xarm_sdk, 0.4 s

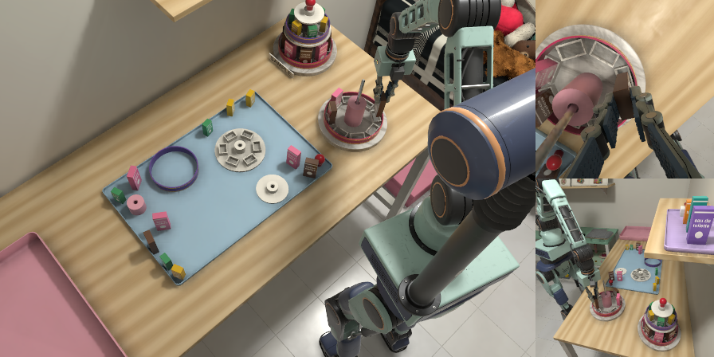R 501 -170 133, -1 1 -100, -34 -94 0, 18. Base. Camera -231 583 1374, 44 -22 -87, -43 -90 2
arm.set_servo_cartesian([500.5, -170.4, 132.8, -179.8, 0.6, -19.7])
arm.set_gripper_position(108)
base.move(0.0, 0.0, 0.0)

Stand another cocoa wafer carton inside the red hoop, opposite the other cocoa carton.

arm.set_servo_cartesian([501.6, -171.3, 121.8, -179.9, 0.2, -19.8])
arm.set_gripper_position(103)
